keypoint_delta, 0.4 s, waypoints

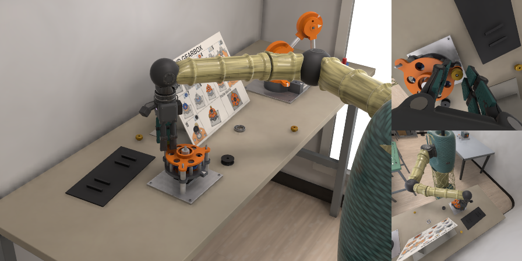R -82 913 1463, 0 100 0, -29 0 96, 36. Base. Camera 1888, 1 51 86, 100 -1 0

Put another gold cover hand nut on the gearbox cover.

R500488501498501498498499508
